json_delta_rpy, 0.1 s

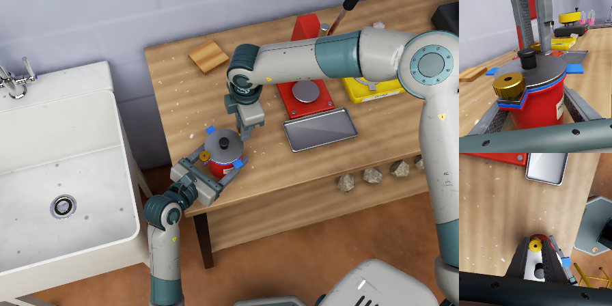R 591 80 126, 0 0 -100, -98 -21 0, 25. L 577 115 43, 69 -67 -26, -70 -72 0, 89. Base. Camera 75 168 1055, 44 -5 -90, -9 -100 1

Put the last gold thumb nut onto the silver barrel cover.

{"right": {"rotation": {"roll": -0.1, "pitch": 0.0, "yaw": 0.2}, "grip": 0.29}, "left": {"grip": 0.62}}
